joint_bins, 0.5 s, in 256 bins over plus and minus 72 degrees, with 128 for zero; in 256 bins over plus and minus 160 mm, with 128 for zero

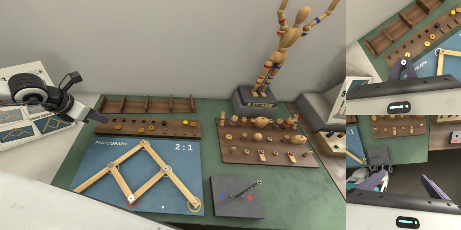R joints 101 85 -70 132 -67 112 -128, 280 -342 300, 0 0 -100, 0 -100 0, 128. L joints 34 95 -53 124 -108 47 22, 415 391 112, 43 -11 -90, -26 -97 0, 17. Torso joints 340. Base. Head 16 50. Camera 144 21 565, 62 18 -76, 28 -96 0

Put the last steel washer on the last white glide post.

128 128 128 128 128 128 128 255 139 99 126 148 105 160 155 0 128 128 128 128 128 128
